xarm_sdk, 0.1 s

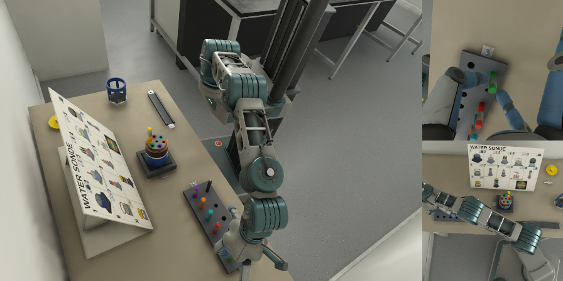R 272 636 79, 0 0 -100, 97 -26 0, 25, tips 0 -22 158, 124 0 138, 0 22 157, -124 0 138. Camera 525 795 819, -32 -57 -76, -94 31 16
arm.set_servo_cartesian([271.5, 635.8, 79.5, -180.0, 0.2, 74.9])
arm.set_gripper_position(135)
arm.move_thumb(0.0, -22.3, 157.5)
arm.move_index(123.8, 0.0, 138.4)
arm.move_middle(0.0, 22.2, 157.4)
arm.move_ring(-124.0, 0.0, 138.2)

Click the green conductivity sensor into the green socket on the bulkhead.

arm.set_servo_cartesian([271.8, 635.7, 79.3, -180.0, 0.2, 74.8])
arm.set_gripper_position(108)
arm.move_thumb(0.0, -17.3, 157.5)
arm.move_index(124.0, 0.0, 138.0)
arm.move_middle(0.0, 17.2, 157.5)
arm.move_ring(-124.3, 0.0, 137.8)
